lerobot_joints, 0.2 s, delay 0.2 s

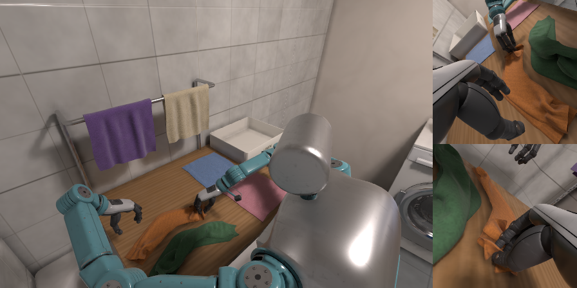R joints 85 36 -88 113 44 -41 38, 521 2 18, 15 22 -96, 57 77 27, 3, tips 15 36 124, 21 56 125, 4 52 125. L joints 89 40 -48 61 100 -100 -69, 597 286 132, 0 -1 -100, 1 100 -1, 50, tips 15 -14 124, 21 -79 126, 4 -79 125. Torso joints 186. Base. Camera 30 456 762, 57 -64 -51, -75 -66 -1
{"right_j1.pos": 85.4, "right_j2.pos": 35.9, "right_j3.pos": -88.3, "right_j4.pos": 112.8, "right_j5.pos": 43.9, "right_j6.pos": -40.9, "right_j7.pos": 37.5, "right_grip.pos": 3, "right_thumb_x.pos": 15.2, "right_thumb_y.pos": 36.4, "right_thumb_z.pos": 124.4, "right_index_x.pos": 21.0, "right_index_y.pos": 56.4, "right_index_z.pos": 125.3, "right_middle_x.pos": 3.9, "right_middle_y.pos": 52.3, "right_middle_z.pos": 125.5, "left_j1.pos": 89.3, "left_j2.pos": 40.1, "left_j3.pos": -48.3, "left_j4.pos": 60.5, "left_j5.pos": 100.2, "left_j6.pos": -100.3, "left_j7.pos": -68.6, "left_grip.pos": 52, "left_thumb_x.pos": 14.9, "left_thumb_y.pos": -14.2, "left_thumb_z.pos": 124.3, "left_index_x.pos": 21.4, "left_index_y.pos": -79.3, "left_index_z.pos": 125.5, "left_middle_x.pos": 3.7, "left_middle_y.pos": -79.0, "left_middle_z.pos": 125.3, "t1.pos": 185.6, "forward.pos": 0.0, "left.pos": 0.0, "turn_left.pos": 0.0}

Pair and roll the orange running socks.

{"right_j1.pos": 85.3, "right_j2.pos": 35.6, "right_j3.pos": -88.3, "right_j4.pos": 112.4, "right_j5.pos": 43.6, "right_j6.pos": -40.8, "right_j7.pos": 37.6, "right_grip.pos": 0, "right_thumb_x.pos": 15.1, "right_thumb_y.pos": 42.5, "right_thumb_z.pos": 124.1, "right_index_x.pos": 21.1, "right_index_y.pos": 48.0, "right_index_z.pos": 124.8, "right_middle_x.pos": 3.8, "right_middle_y.pos": 47.4, "right_middle_z.pos": 125.5, "left_j1.pos": 89.4, "left_j2.pos": 40.0, "left_j3.pos": -48.3, "left_j4.pos": 60.4, "left_j5.pos": 100.2, "left_j6.pos": -100.3, "left_j7.pos": -68.7, "left_grip.pos": 52, "left_thumb_x.pos": 14.8, "left_thumb_y.pos": -13.9, "left_thumb_z.pos": 124.3, "left_index_x.pos": 21.3, "left_index_y.pos": -80.1, "left_index_z.pos": 124.9, "left_middle_x.pos": 3.7, "left_middle_y.pos": -79.0, "left_middle_z.pos": 125.3, "t1.pos": 185.6, "forward.pos": 0.0, "left.pos": 0.0, "turn_left.pos": 0.0}
